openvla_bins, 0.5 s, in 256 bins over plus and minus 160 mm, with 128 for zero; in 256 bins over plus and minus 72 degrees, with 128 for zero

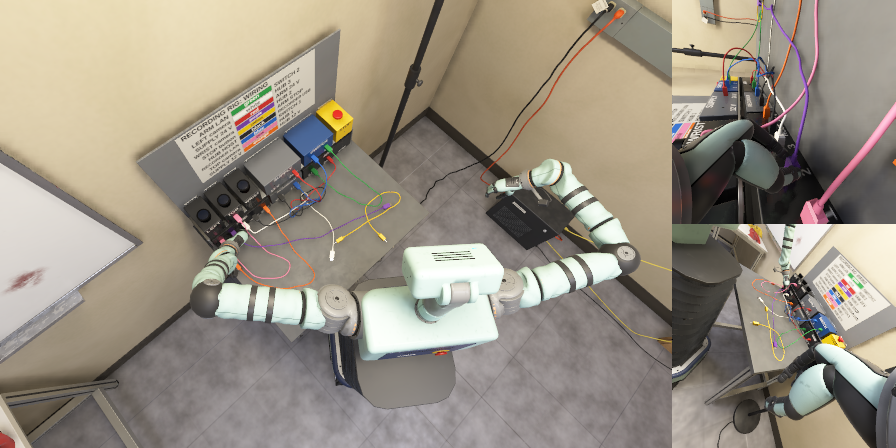R 542 -96 1208, -6 35 94, -99 -17 0, 13, tips 12 21 105, 13 57 105, 5 36 62. L -373 43 1309, -48 -15 86, -70 65 -27, 4, tips 14 -27 104, 13 -50 106, 6 -38 53. Base. Camera 1304, 6 -34 -94

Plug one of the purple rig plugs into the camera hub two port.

128 128 128 128 128 128 24 129 132 128 129 124 128 128 128 128 128 128 128 128 128 128 0 124 155 143 122 100 145 128 129 133 128 128 128
